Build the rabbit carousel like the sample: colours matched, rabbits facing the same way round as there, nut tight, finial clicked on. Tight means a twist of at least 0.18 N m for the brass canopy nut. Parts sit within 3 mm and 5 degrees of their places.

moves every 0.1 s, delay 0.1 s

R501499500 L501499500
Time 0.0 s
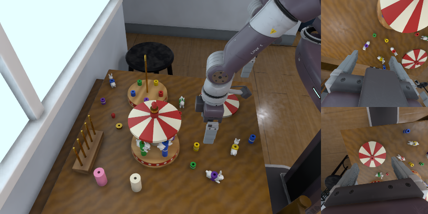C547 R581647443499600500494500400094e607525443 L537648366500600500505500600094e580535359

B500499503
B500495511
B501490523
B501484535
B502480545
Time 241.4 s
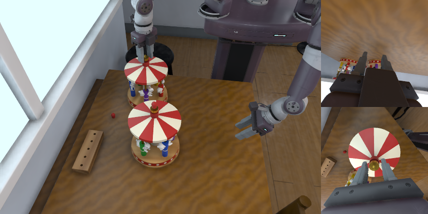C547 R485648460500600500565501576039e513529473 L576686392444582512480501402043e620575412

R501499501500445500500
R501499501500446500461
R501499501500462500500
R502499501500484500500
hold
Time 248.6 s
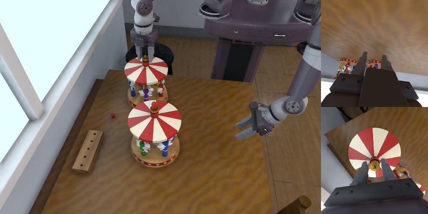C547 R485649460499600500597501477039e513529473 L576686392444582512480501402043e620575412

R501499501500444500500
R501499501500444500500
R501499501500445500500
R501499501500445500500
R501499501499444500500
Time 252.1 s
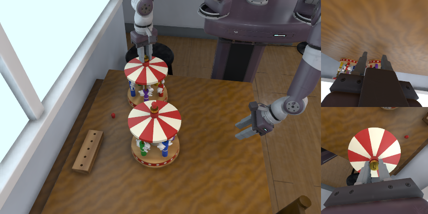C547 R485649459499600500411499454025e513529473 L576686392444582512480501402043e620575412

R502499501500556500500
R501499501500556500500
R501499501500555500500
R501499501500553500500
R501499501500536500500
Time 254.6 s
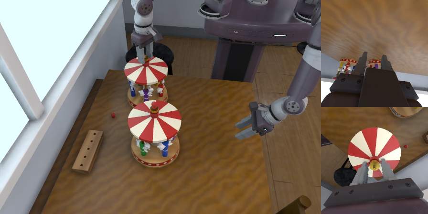C547 R485649460499600500444499417039e513529473 L576686392444582512480501402043e620575412

R501499501500444500500
R501499501500444500500
R501499501500445500500
R501499500500444500500
R501499500500444500500
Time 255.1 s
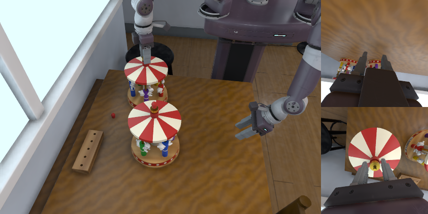C547 R485649460499600500541500409039e513529473 L576686392444582512480501402043e620575412

R501499501500444500500
R501499501500445500500
R501499501500445500500
R501499501499444500500
R502499501499444500500
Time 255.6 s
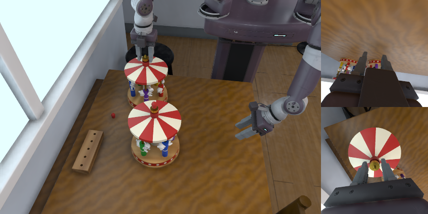C547 R485649459500600500599500487039e513529473 L576686392444582512480501402043e620575412

R502499501500444501500
R501499501500444501500
R501499501500444500500
R501499501500444500500
R501499501500445501500
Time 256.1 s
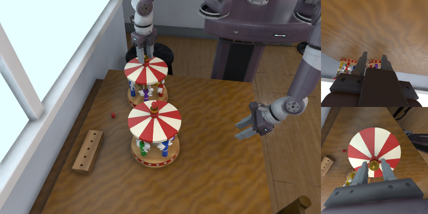C547 R485649459500600499563501578039e513529473 L576686392443582512480501402043e620575412

R501499501500444501500
R501498501500447500461
R501498501500465500500
R501499501499486500500
hold
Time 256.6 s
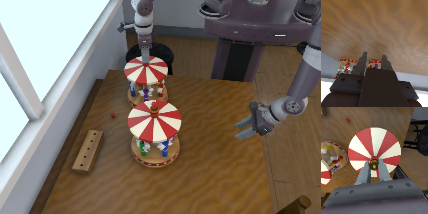C547 R485649459499600500486500599025e513529473 L576686392444582512480501402043e620575412

R501499501500503500500
R501499501500521500500
R501499501500542500500
R501499501500553500500
R501499502500556500500
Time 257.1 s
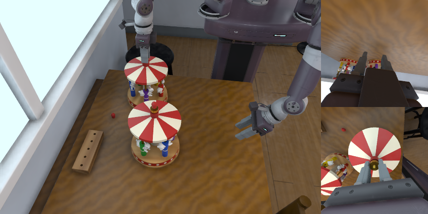C547 R485649459499600499525501597025e513529473 L576686392444582512480501402043e620575412

R501499502500556500500
R501499502500556500500
R501499502500556500500
R501499502500556500500
R501499502500555500500
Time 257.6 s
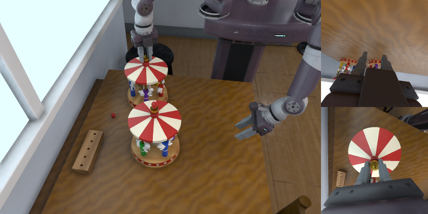C547 R485649459499600499596501529025e513529473 L576686392444582512480501402043e620575412

R501499502500555500500
R501499502500556499500
R502499502500556499500
R502499502500556500500
R502499502500556500500
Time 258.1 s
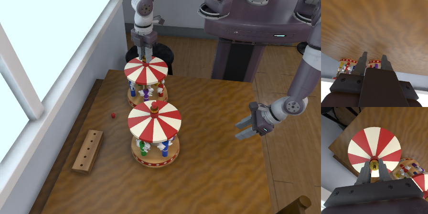C547 R485649459499600500576500435025e513529473 L576686392444582512480501402043e620575412

R502499502500556500500
R502499502499556500500
R502499502499556500500
R502499502500556499500
R502499501500556499500
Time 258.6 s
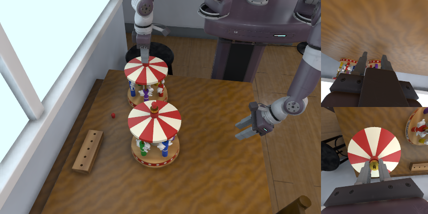C547 R484649459499600500484499401025e513529473 L576686392444582512480501402043e620575412

R502499501500556500500
R502499501500555500500
R502499501500556500500
R502499501500556500500
R502499501500556500500
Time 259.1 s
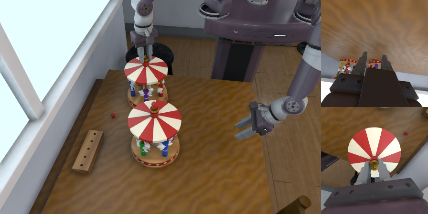C547 R485649459499600500407499462025e513529473 L576686392444582512480501402043e620575412

R502499501500556500500
R501499501500556500500
R501499501500556500500
R501499501500553500500
R501499501500535500500
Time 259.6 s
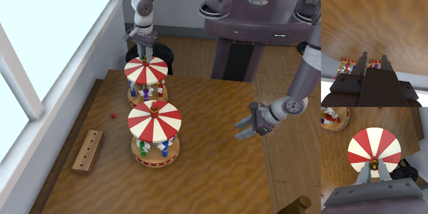C547 R485649459500600500419500559025e513529473 L576686392443582512480501402043e620575412

R501499501500514500500
hold
hold
R501499501500500500514
hold
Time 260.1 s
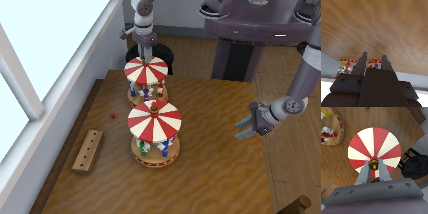C547 R485649459500600500434500575025e513529473 L576686392444582512480501402043e620575412

hold
hold
R501499501500497500500
R501499501500480500500
R501499501500459500500
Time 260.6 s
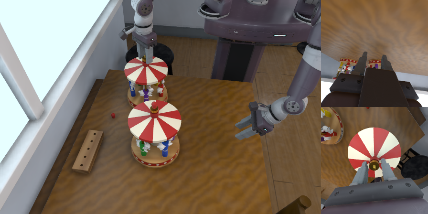C547 R485649460500600500430500572039e513530473 L576686392444582512480501402043e620575412

R501499501499448500500
R501499501499446500500
R501499501500445501500
R501499500500445501500
R502499500500445500500
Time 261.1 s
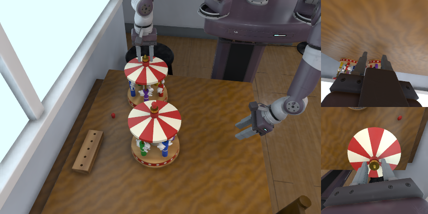C547 R485649460499600500401499485039e513530473 L576686392444582512480501402043e620575412

R501499501500445500500
R501499501500445500500
R501499501500446500500
R501499501500446500500
R501499501500446500500
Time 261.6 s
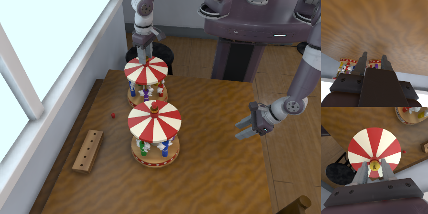C547 R485650459499600500458499409039e513530473 L576686392444582512480501402043e620575412

R501499501500445500500
R501499501500445500500
R501499501500445500500
R501499501500445500500
R501499501500446500500
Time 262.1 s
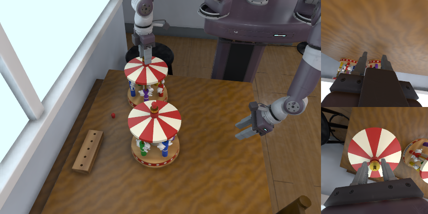C547 R485650460499600500554500416039e513530473 L576686392444582512480501402043e620575412

R501498501500446500500
R501498501500445500500
R501499501500445501500
R501499500500445501500
R502499500500448500461
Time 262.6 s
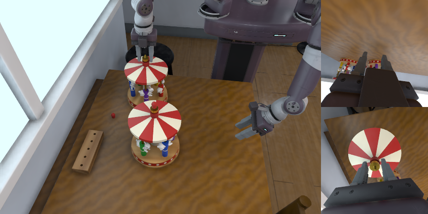C547 R485649460499600500600501500039e513530473 L576686392444582512480501402043e620575412

R501499501500465500500
hold
hold
R501499501500503500500
R501499501500520500500
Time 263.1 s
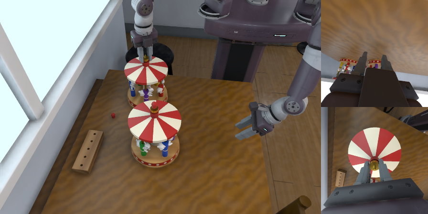C547 R485649459499600500592501539027e513530473 L576686392443582512480501402043e620575412

R501499501500541500500
R501499501500552500500
R501499501500554500500
R501499501500555500500
R501499501500555500500
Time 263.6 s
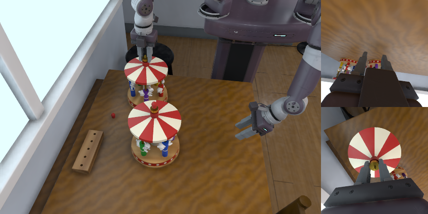C547 R485649459499600500593501463027e513530473 L576686392444582512480501402043e620575412

R501499501500555500500
R501499501500555500500
R501499501500555500500
R501499501500555500500
R501499501500555500500
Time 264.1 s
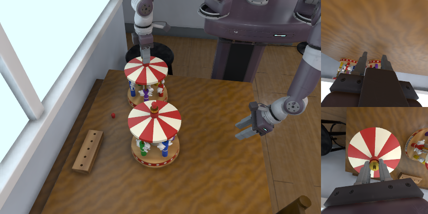C547 R485649459499600500519500402027e513530473 L576686392444582512480501402043e620575412

R501499501500554500500
R501499501500554500500
R501499501500555500500
R501499501500555500500
R501499501500554500500
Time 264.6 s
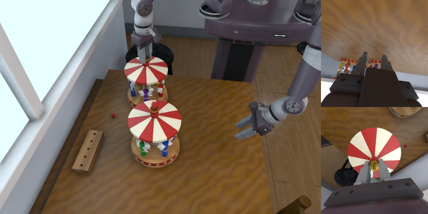C547 R485649459500600500428499431027e513530473 L576686392443582512480501402043e620575412

R501500501500555500500
R501500501500555500500
R502499501500555500500
R501499501500555500500
R501499501500495500500
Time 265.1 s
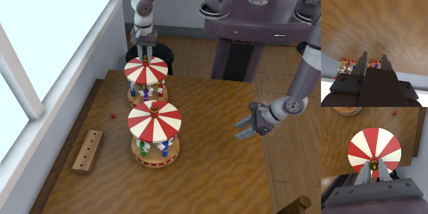C547 R485650459500600499403500523025e512530473 L576686392444582512480501402043e620575412

hold
hold
hold
hold
R501499501500503500500
R501499501500507500500
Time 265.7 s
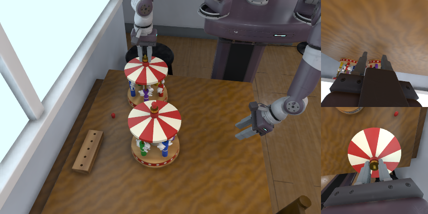C547 R485650459500600499401500510025e512530473 L576686392444582512480501402043e620575412

hold
hold
hold
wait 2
R501499501500502500514
hold
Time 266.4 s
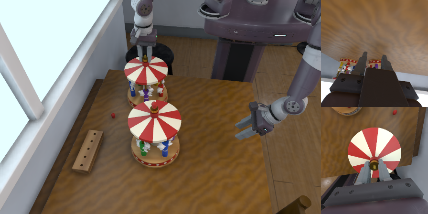C547 R485650459500600499401500515025e512530473 L576686392444582512480501402043e620575412

hold
hold
R501490501
R501474500
R497466496
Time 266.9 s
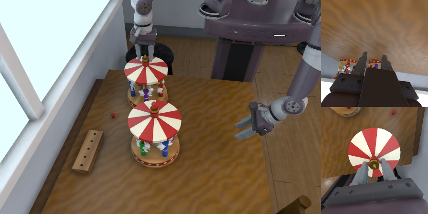C547 R484647459500600500401500516039e513529473 L576686392444582512480501402043e620575412

R489471490
R476487479500499500500
R462506467500497500500
R454520460500497500500
R452527458500497500500
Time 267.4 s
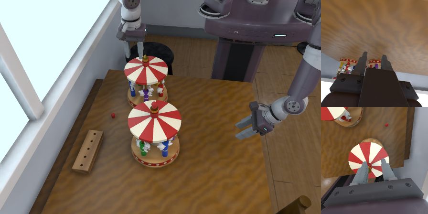C547 R472640449500600500401500514039e513527471 L576686392443582512480501402043e620575412

R455531460499497501500
R459536464499497502500
R466543470499497502500
R475551478499497501500
R485558486
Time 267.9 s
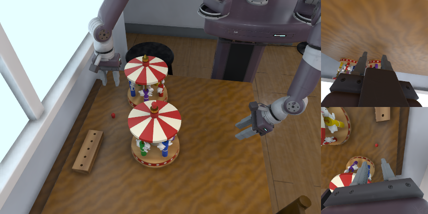C547 R450659430500600500400500509039e496552457 L576686392443582512480501402043e620575412

R494564494
R499560499
R501548501
R502531501
R502514501
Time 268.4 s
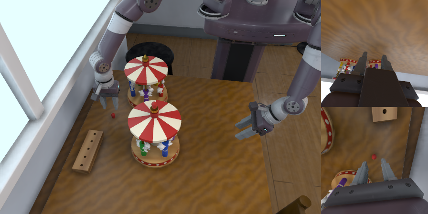C547 R447688427500600500400500508039e489580452 L576686392444582512480501402043e620575412

hold
hold
R501511501499499501500
R501523500
R502527500
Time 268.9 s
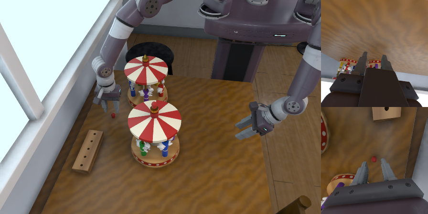C547 R448694427499600499400499507039e489584452 L576686392443582512480501402043e620575412

R502522500
R501512501
R501503501
hold
R502499501500499500461
